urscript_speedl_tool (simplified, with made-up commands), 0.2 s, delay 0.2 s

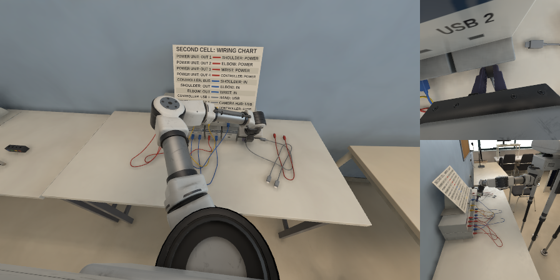R 202 591 528, 4 93 37, 100 0 -9, 16. Base. Head 5 49. Camera 633, 0 75 66, 100 0 0

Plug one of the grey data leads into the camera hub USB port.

speedl(in_tool([0.000, 0.000, 0.000, 0.00, 0.00, 0.00]), a=5)
rq_move(193)
set_base([0.000, 0.000, 0.00])
set_head([0.00, 0.00])
